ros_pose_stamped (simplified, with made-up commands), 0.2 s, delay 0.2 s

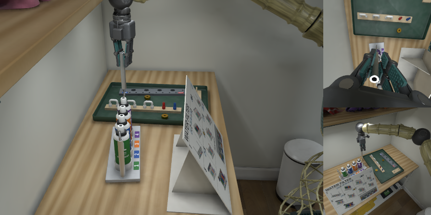R 927 -155 1106, 0 0 -100, -94 34 0, 17. Base. Camera 815 1047 1557, -2 -88 -48, -100 2 0
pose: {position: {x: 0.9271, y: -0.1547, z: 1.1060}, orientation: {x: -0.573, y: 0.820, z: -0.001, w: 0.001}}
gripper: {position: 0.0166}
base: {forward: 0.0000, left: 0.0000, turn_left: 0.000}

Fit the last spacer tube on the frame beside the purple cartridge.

pose: {position: {x: 0.9279, y: -0.1555, z: 1.1001}, orientation: {x: -0.573, y: 0.820, z: 0.000, w: 0.002}}
gripper: {position: 0.0001}
base: {forward: -0.0002, left: 0.0000, turn_left: 0.000}
